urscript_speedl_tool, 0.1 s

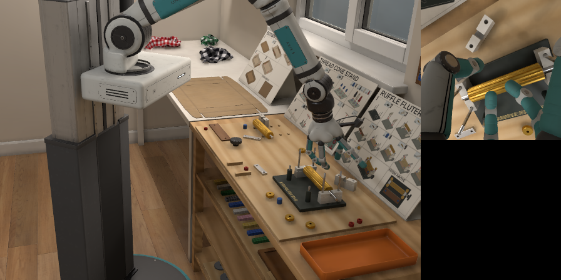R 386 675 1415, 27 96 10, -86 29 -42, 41, tips 0 -28 147, 113 -37 129, 17 24 147, -17 23 147, -113 -36 129. Base. Camera 792, 1 40 92, 100 -3 0

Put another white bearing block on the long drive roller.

speedl(in_tool([0.018, -0.137, 0.080, -0.61, -0.16, -0.73]), a=5)
rq_move(189)
set_thumb([0.000, 0.000, 0.000])
set_index([0.000, 0.000, 0.000])
set_middle([0.000, 0.000, 0.000])
set_ring([0.000, 0.000, 0.000])
set_little([0.000, 0.000, 0.000])
set_base([0.000, 0.000, 0.00])
